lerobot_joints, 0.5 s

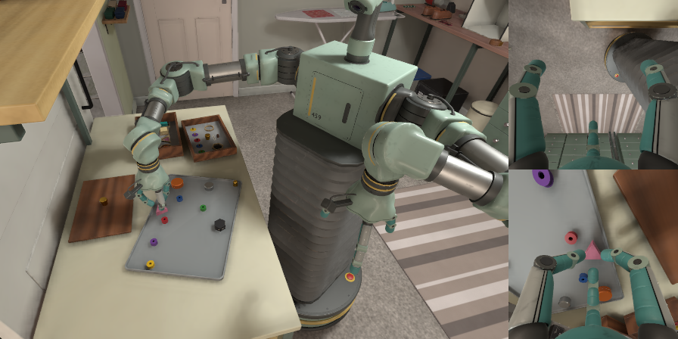R joints 84 41 -96 83 -122 95 -66, 561 -273 49, 0 0 -100, -17 -98 0, 28, tips 0 -22 146, 19 11 147, -19 11 146. L joints 102 60 -82 129 -117 125 -62, 364 270 240, 0 0 -100, 0 -100 0, 142, tips 0 82 147, 71 -41 147, -71 -41 147. Torso joints 390. Base. Camera 802 389 764, -53 -53 -66, -72 69 3
{"right_j1.pos": 84.3, "right_j2.pos": 40.9, "right_j3.pos": -96.5, "right_j4.pos": 82.5, "right_j5.pos": -121.9, "right_j6.pos": 94.8, "right_j7.pos": -66.3, "right_grip.pos": 20, "right_thumb_x.pos": 0.0, "right_thumb_y.pos": -22.0, "right_thumb_z.pos": 146.4, "right_index_x.pos": 19.0, "right_index_y.pos": 10.7, "right_index_z.pos": 146.6, "right_middle_x.pos": -18.9, "right_middle_y.pos": 10.9, "right_middle_z.pos": 146.5, "left_j1.pos": 101.8, "left_j2.pos": 59.9, "left_j3.pos": -81.9, "left_j4.pos": 129.3, "left_j5.pos": -117.4, "left_j6.pos": 124.6, "left_j7.pos": -62.4, "left_grip.pos": 100, "left_thumb_x.pos": 0.0, "left_thumb_y.pos": 82.0, "left_thumb_z.pos": 146.6, "left_index_x.pos": 71.1, "left_index_y.pos": -41.0, "left_index_z.pos": 146.5, "left_middle_x.pos": -71.1, "left_middle_y.pos": -41.0, "left_middle_z.pos": 146.5, "t1.pos": 390.0, "forward.pos": 0.0, "left.pos": 0.0, "turn_left.pos": 0.0}

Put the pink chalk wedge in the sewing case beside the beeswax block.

{"right_j1.pos": 83.2, "right_j2.pos": 40.7, "right_j3.pos": -96.5, "right_j4.pos": 82.2, "right_j5.pos": -122.2, "right_j6.pos": 93.7, "right_j7.pos": -66.0, "right_grip.pos": 19, "right_thumb_x.pos": 0.0, "right_thumb_y.pos": -21.4, "right_thumb_z.pos": 146.3, "right_index_x.pos": 19.2, "right_index_y.pos": 10.7, "right_index_z.pos": 146.6, "right_middle_x.pos": -19.2, "right_middle_y.pos": 11.0, "right_middle_z.pos": 146.6, "left_j1.pos": 101.8, "left_j2.pos": 59.9, "left_j3.pos": -81.9, "left_j4.pos": 129.3, "left_j5.pos": -117.4, "left_j6.pos": 124.6, "left_j7.pos": -62.4, "left_grip.pos": 100, "left_thumb_x.pos": 0.0, "left_thumb_y.pos": 82.0, "left_thumb_z.pos": 146.6, "left_index_x.pos": 71.1, "left_index_y.pos": -41.0, "left_index_z.pos": 146.5, "left_middle_x.pos": -71.1, "left_middle_y.pos": -41.0, "left_middle_z.pos": 146.5, "t1.pos": 390.0, "forward.pos": -0.1, "left.pos": 0.0, "turn_left.pos": 0.0}
